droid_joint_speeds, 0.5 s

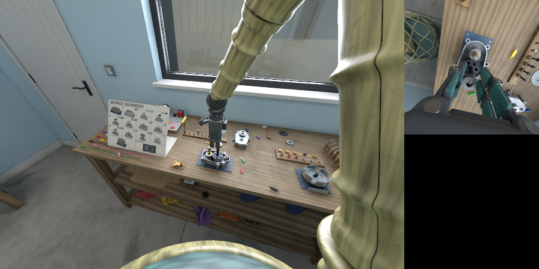R joints 153 -3 8 117 -6 -37 125, 644 -145 157, -1 -3 -100, 93 -37 1, 32. Torso joints 617. Base. Camera 136 -11 618, 78 -10 -62, -13 -99 0

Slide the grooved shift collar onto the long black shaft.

[-0.09, -0.01, -0.01, 0.02, -0.01, 0.10, 0.01, 0.80, 0.001, 0.000, 0.000, 0.000]
